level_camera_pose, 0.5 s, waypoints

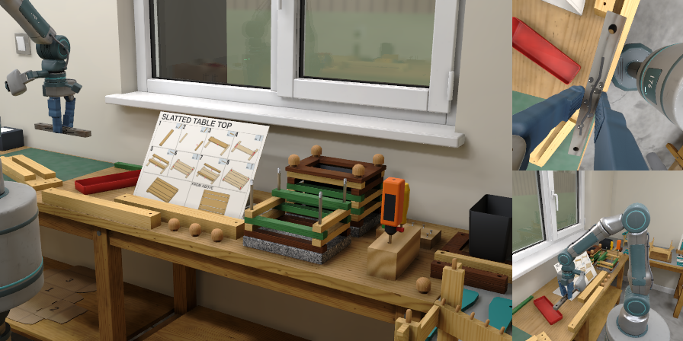R -606 416 1993, -1 100 -1, -54 -1 -84, 22. Base. Camera 647, 0 27 96, 100 0 0
R348604748499600499446499416022 B500500500

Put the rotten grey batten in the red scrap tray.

R357615761500600500409500459012
